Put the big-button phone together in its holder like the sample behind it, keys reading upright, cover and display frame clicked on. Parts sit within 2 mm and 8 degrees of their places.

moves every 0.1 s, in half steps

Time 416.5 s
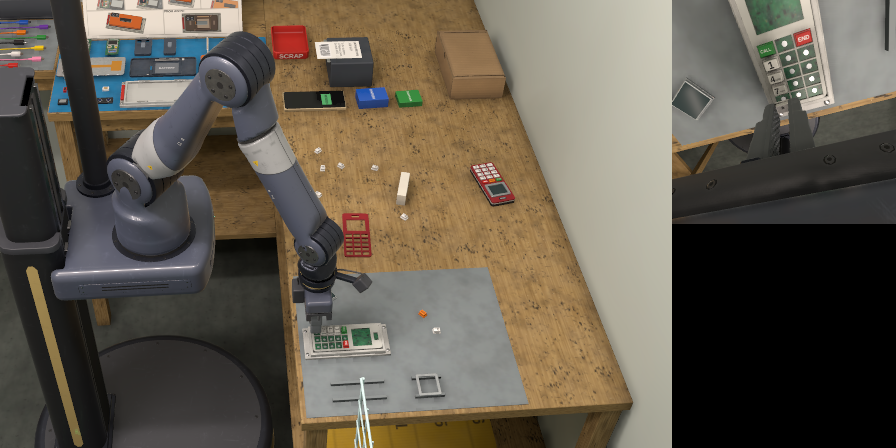C544 R506843536500600500511500401012e471710555

hold
R500506500
R500514500
R500516500
R500510500
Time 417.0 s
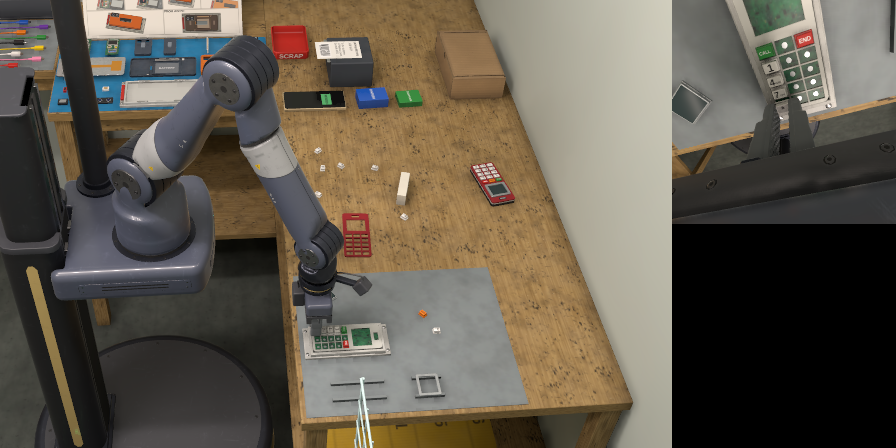C544 R506846536500600500511500401012e473711554

R500506500
R500504500500500500510
R498502501500500500505
R498498501
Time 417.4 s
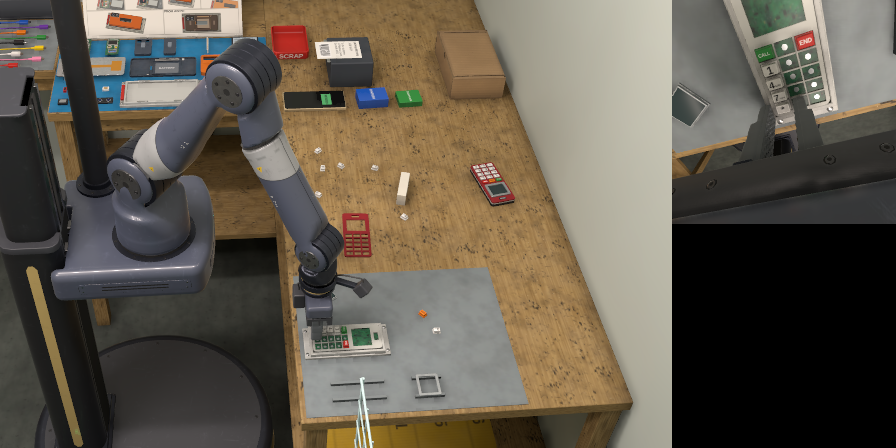C544 R506847536500600500511500401019e474712554

R500490500
R502482499
R512470501500510500500
R530462504500526500508
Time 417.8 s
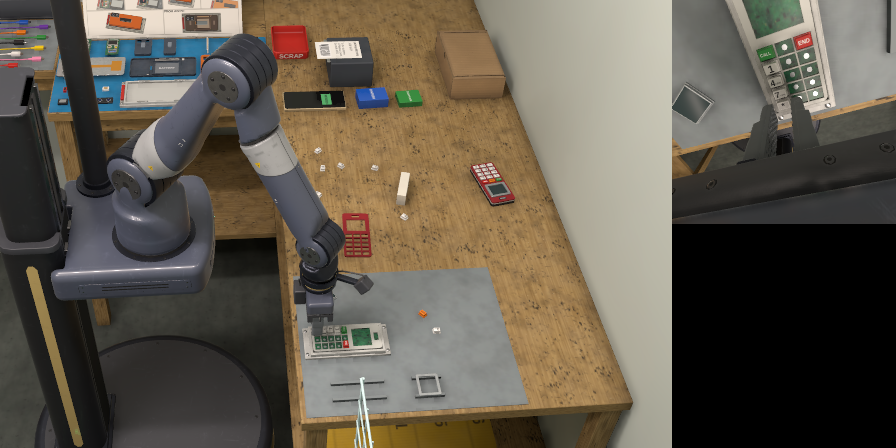C544 R508843536500600500508500400017e472710556

R561468507498550501500
R587480508498572501509
R602492510500584500500
R606498510502588499500
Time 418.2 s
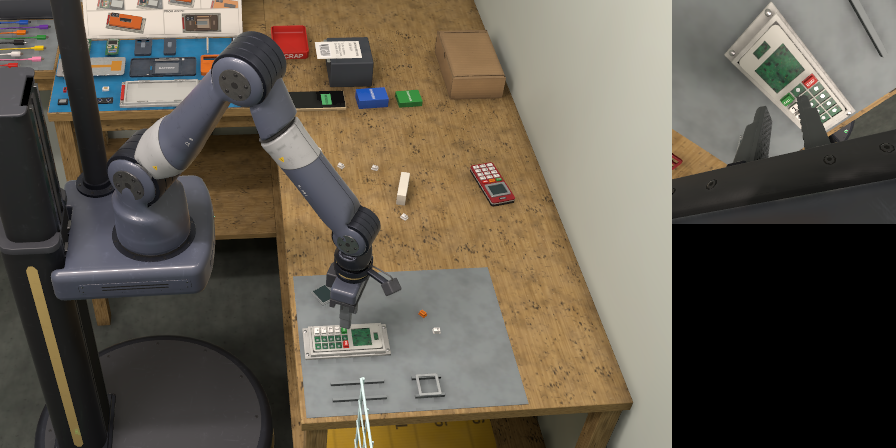C544 R525838538500600500460499408030e477713559

R606502510500588500500
R604504509500590500500
R606512510500590500500
R602520510499586498500
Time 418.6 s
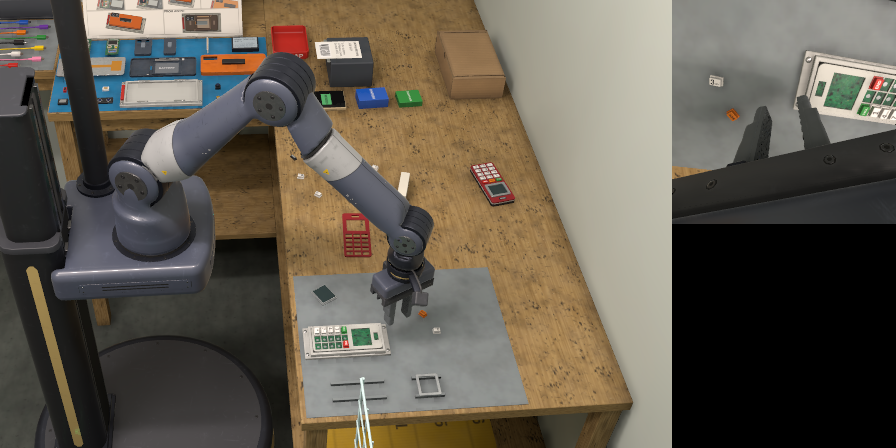C544 R548840540499600500412499453030e489724560

R588526510499574498500
R570526507499562498500
R546520503499542498500
R528510503501524497500
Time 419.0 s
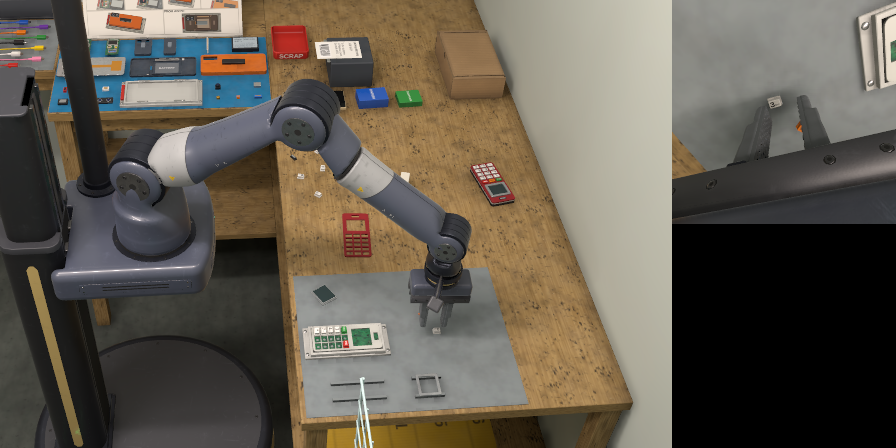C544 R564845542499600500400499497030e499736560

R512504501501512497500
R502500499500504500500
hold
R498498501
